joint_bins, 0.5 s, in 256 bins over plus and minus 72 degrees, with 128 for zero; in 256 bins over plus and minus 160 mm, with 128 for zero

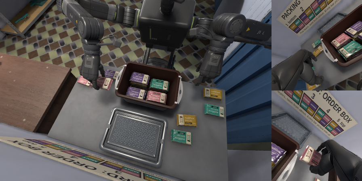R joints 153 49 -111 106 91 -73 55, 566 -213 180, 0 -1 -100, 100 2 0, 34, tips 15 12 125, 15 79 125, 6 45 63, -10 42 57, -22 41 51. L joints 146 61 -88 129 97 -95 70, 422 216 170, -10 0 -100, -99 -3 10, 39, tips 15 -10 124, 15 -83 125, 7 -44 74, -10 -40 66, -21 -39 60. Torso joints 102. Base. Camera 782 39 666, -40 -15 -90, -27 96 -4

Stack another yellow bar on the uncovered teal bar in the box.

125 104 142 127 130 118 152 50 128 128 128 128 128 128 128 128 128 128 129 127 128 128 128 118 167 125 135 115 135 96 102 128 128 128 128 128 128 128 128 128 128 128 128 128 128 128 127 128 128 128
